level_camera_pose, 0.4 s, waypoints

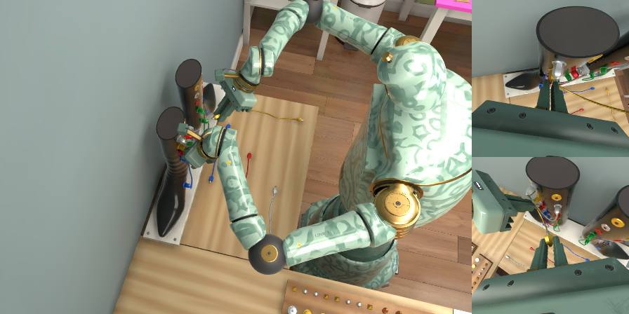R -27 1110 745, -51 82 -26, -45 0 89, 12. L -115 1157 650, -47 82 34, 58 0 81, 5. Base. Camera 1459, 1 88 48, 100 -2 0
R493778436449582474455500589012 L471789413453582534558500581005 B500500500

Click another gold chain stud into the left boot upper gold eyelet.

R493778436449582474455500589000 L471790413452581534558500581034
